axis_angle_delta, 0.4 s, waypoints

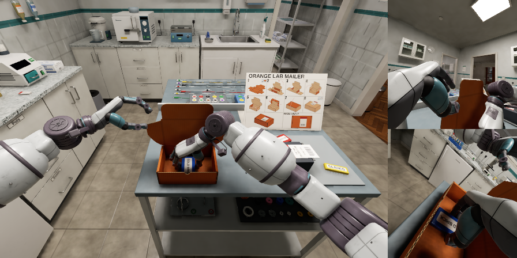R 692 26 874, 10 0 -99, -1 100 0, 53, tips 21 20 153, 30 93 154, 6 94 154. L 742 182 1087, 18 -86 -47, -75 19 -63, 40, tips 21 -28 153, 30 -88 154, 6 -88 155. Base. Head 0 38. Camera 201 0 1457, 79 0 -62, 0 -100 0

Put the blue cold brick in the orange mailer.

right position: -0.1 -0.1 -0.3; rotation: -1.00 -0.02 0.05 0.1; gripper: 5.5; thumb: 0.0 -0.1 0.0; index: 0.0 0.1 0.0; middle: 0.0 0.1 0.0
left position: 0.0 0.0 0.0; gripper: 4.0; thumb: 0.0 0.0 0.0; index: 0.0 0.1 0.0
base: 0.0 0.0 0.0
